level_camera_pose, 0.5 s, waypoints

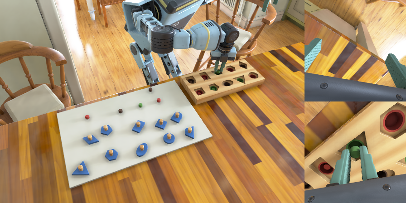R 338 794 937, -1 100 0, 100 1 -6, 17. L 630 607 1238, 0 100 0, 73 0 69, 110. Base. Camera 853, 0 74 67, 100 0 0
R584698484499600500600501494017 L657652559500600500573500569110 B500500500

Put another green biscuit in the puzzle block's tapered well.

R585702484499600501600501494015
